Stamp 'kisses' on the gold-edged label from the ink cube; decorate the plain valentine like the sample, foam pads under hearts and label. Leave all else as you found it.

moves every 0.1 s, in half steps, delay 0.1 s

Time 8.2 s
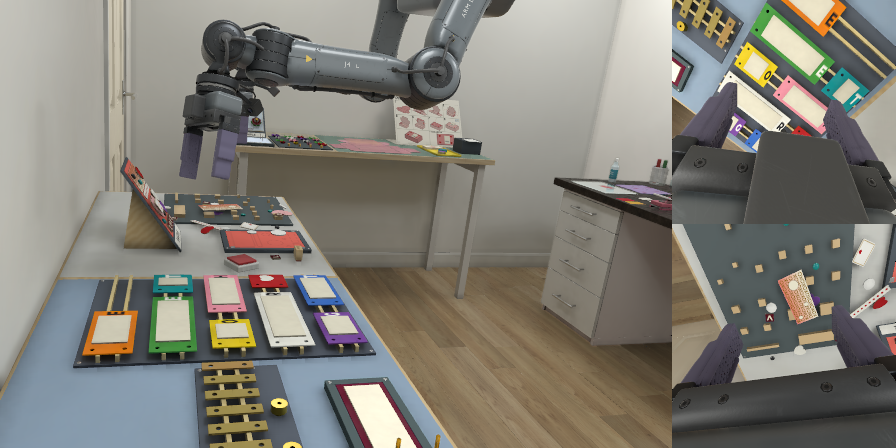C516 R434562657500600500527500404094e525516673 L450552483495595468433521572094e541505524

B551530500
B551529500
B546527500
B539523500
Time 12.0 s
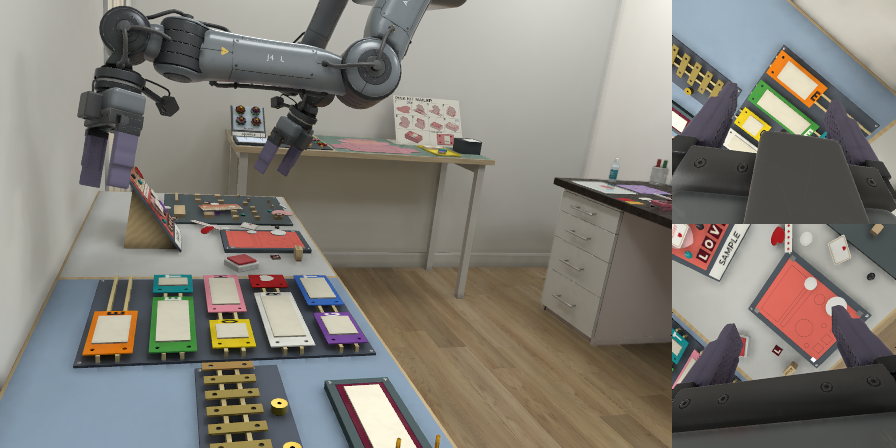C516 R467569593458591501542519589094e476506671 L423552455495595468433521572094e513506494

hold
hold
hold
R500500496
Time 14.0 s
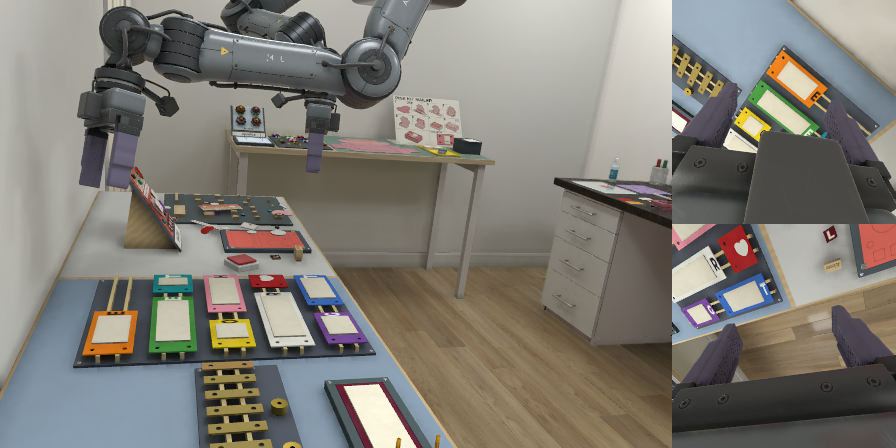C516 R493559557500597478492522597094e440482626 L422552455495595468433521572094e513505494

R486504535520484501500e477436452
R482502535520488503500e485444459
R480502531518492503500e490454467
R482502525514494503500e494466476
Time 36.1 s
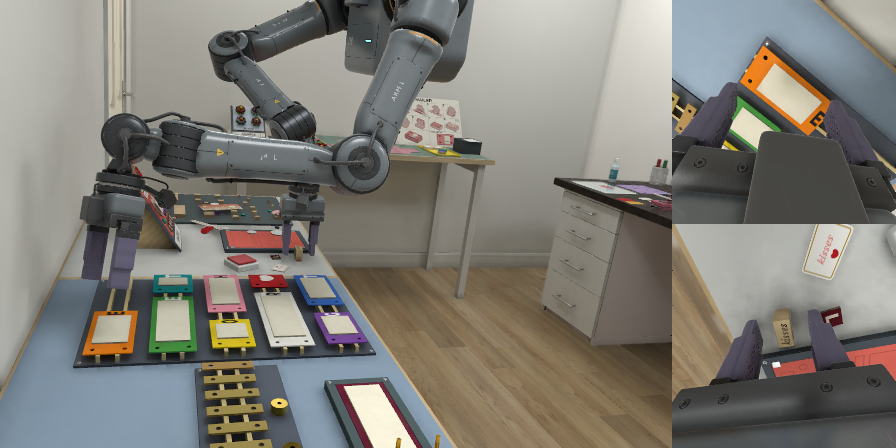C516 R488610569500600500403500477049e437505611 L422589455495595468433521572094e513543494

R491464519500502500500
R486470537500504500500
R478478555500506500500
R469488574500508500500
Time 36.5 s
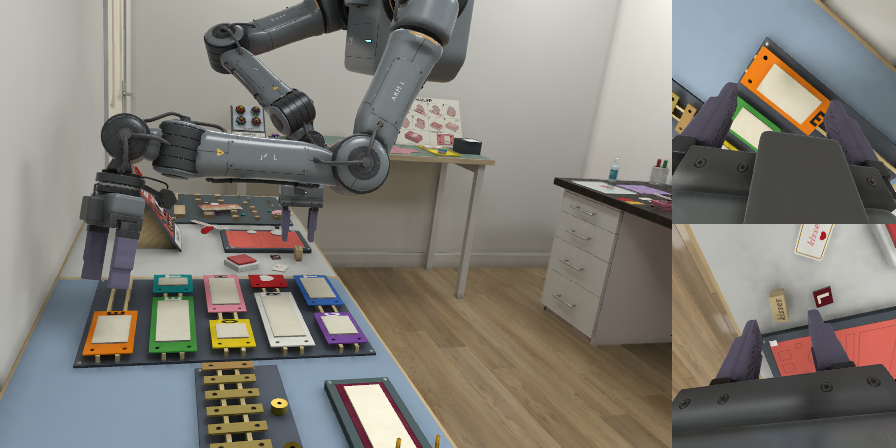C516 R486602574500600500402500479049e433501615 L422589455495595468433521572094e513543494

R464496586500508500500
R464500590502508500500
R466502588502508500500
R469504576500508500500e493496606
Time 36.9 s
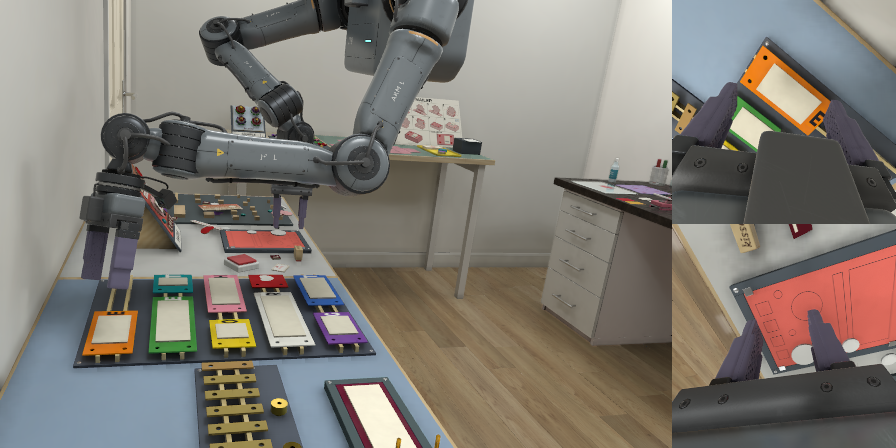C516 R479601592500600500401500485049e427497633 L422589455495595468433521572094e513543494

R474506562500506500500e501506602
R483508545500504500500e507508573
R490508525e507508547
R495504510
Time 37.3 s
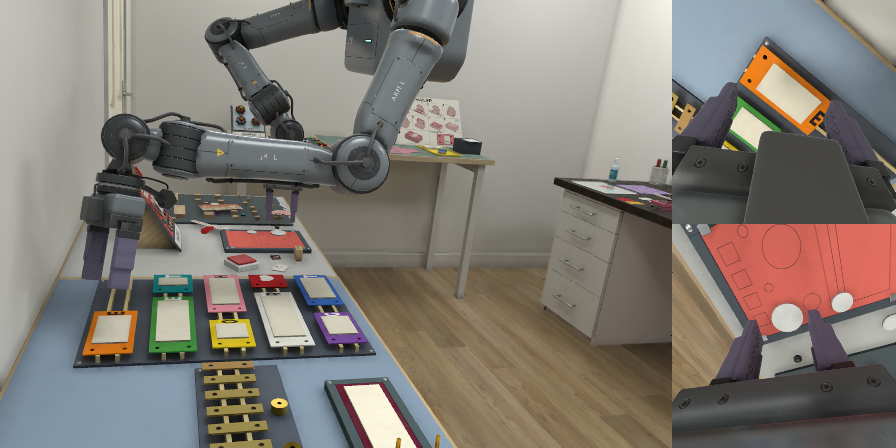C516 R473601605500600500401500489049e427497654 L422590455495595468433521572094e513543494

R498502504
hold
hold
R500514498
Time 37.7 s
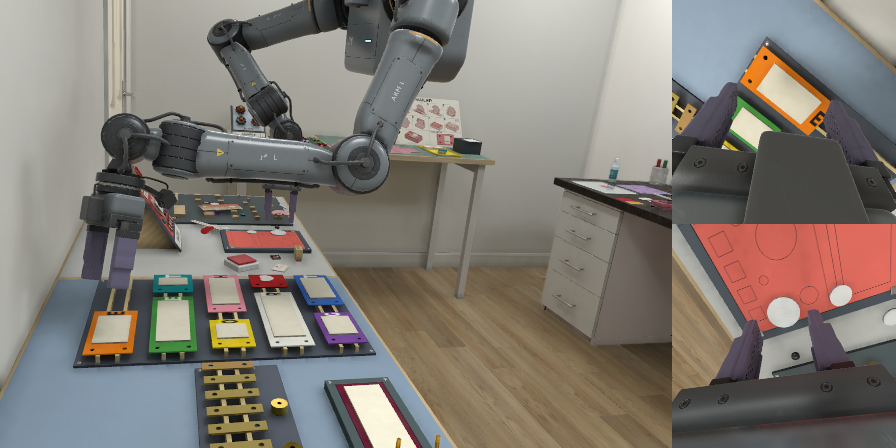C516 R472602608500600500401500490049e427498657 L422589455495595468433521572094e513543494

R500528498
R502532500
R502530502e513526513
R500522500e515526519
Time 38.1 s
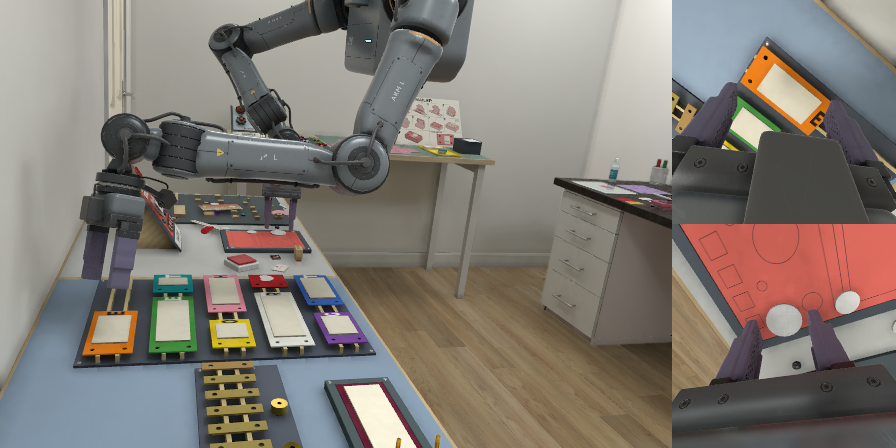C516 R473608607500600500401500490049e428501656 L422589455495595468433521572094e513543494

R500514500e511518517
Re505510510
hold
R500500500
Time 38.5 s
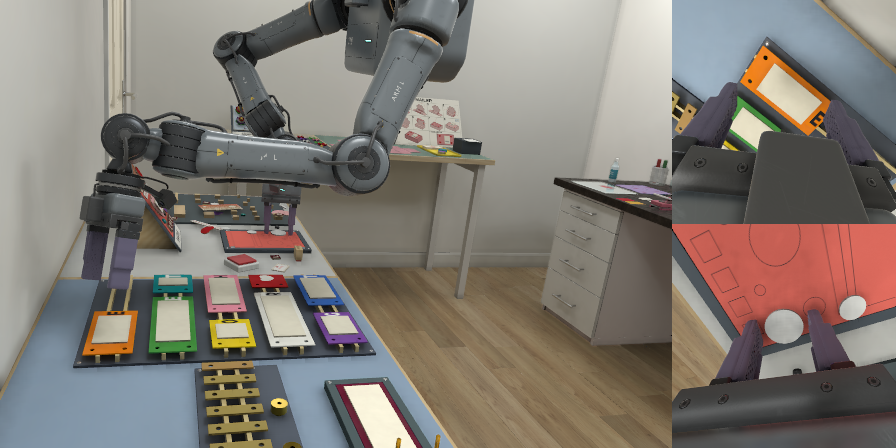C516 R473611607500600500401500490049e431505659 L422589455495595468433521572094e513543494

hold
R500500500500502500483
hold
hold
hold
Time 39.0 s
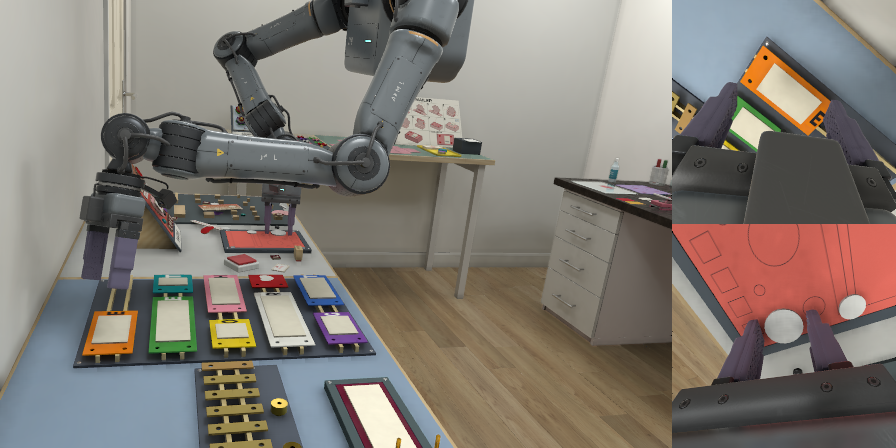C516 R473611607500600500400500491039e431505660 L422589455495595468433521572094e513543494

hold
hold
hold
R500490500
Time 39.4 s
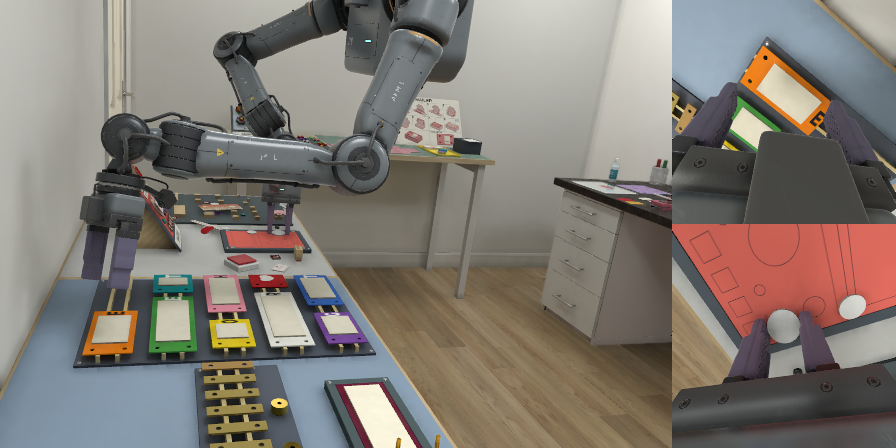C516 R473611607500600500400500491033e431505660 L422589455495595468433521572094e513543494

R500478498
R499468490
R499464480
R501468460
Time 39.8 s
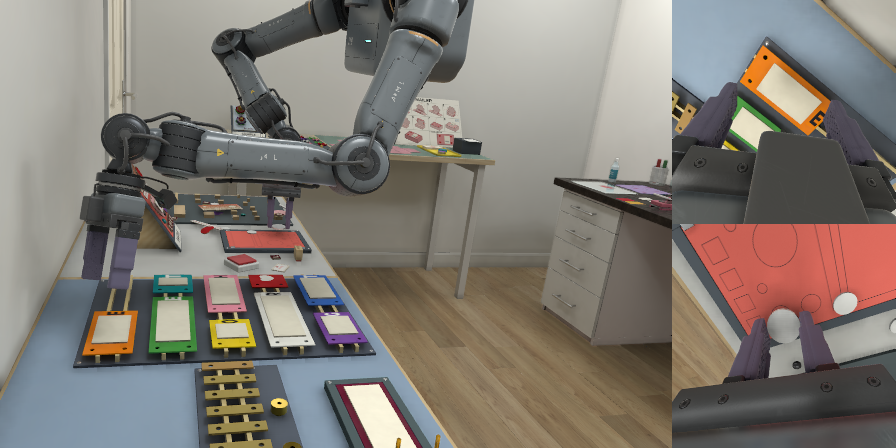C516 R472605606500600500400500491033e430503659 L422589455495595468433521572094e513543494

R502476444
R500494436
R500514438
R501528454
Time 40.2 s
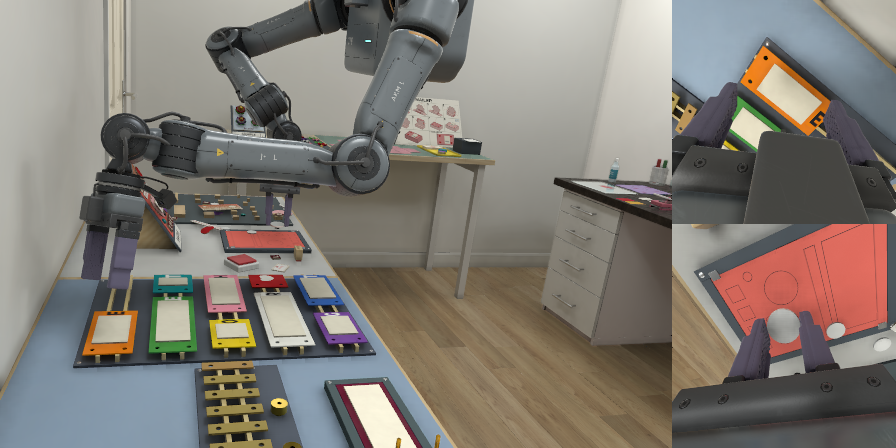C516 R473601595500600500400500491033e428503647 L422589455495595468433521572094e513543494

R500532472
R501530490
R500524498
R500516500
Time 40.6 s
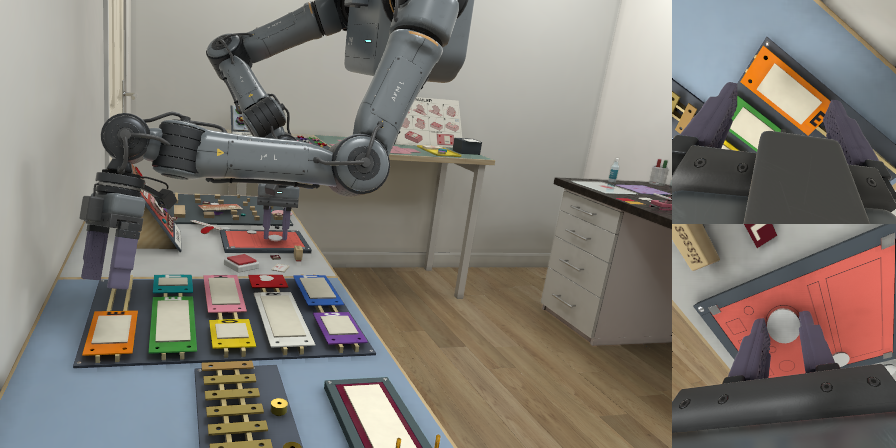C516 R473609588500600500400500491033e430507641 L422589455495595468433521572094e513543494

R500510500
hold
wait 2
R498500500500500500510
hold
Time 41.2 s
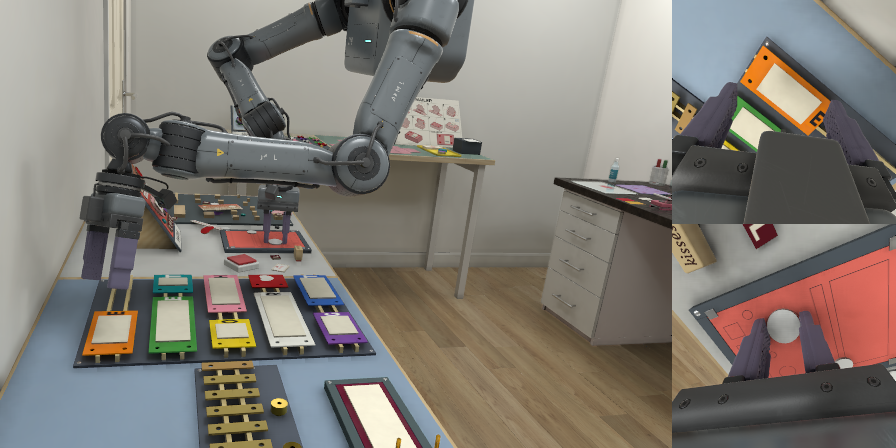C516 R473610588500600500400500491033e431508641 L422589455495595468433521572094e513543494

R500500500
hold
hold
hold
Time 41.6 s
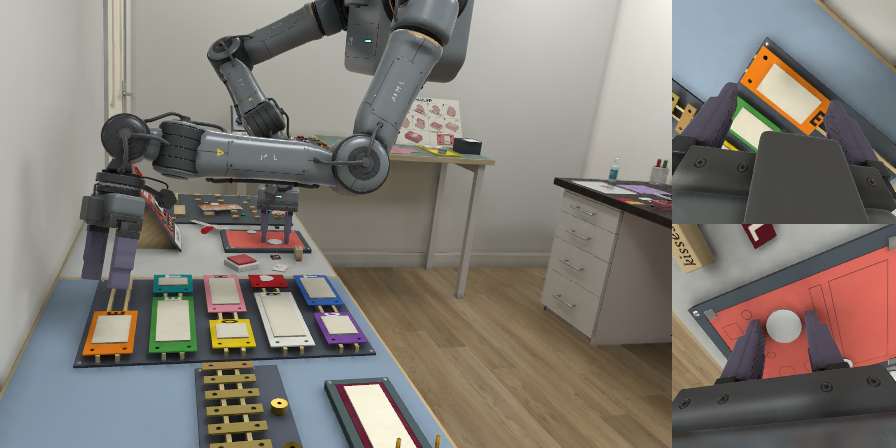C516 R473610588500600500400500491043e431508641 L422589455495595468433521572094e513543494

R500494500
R500484500
R496474504
R487466511
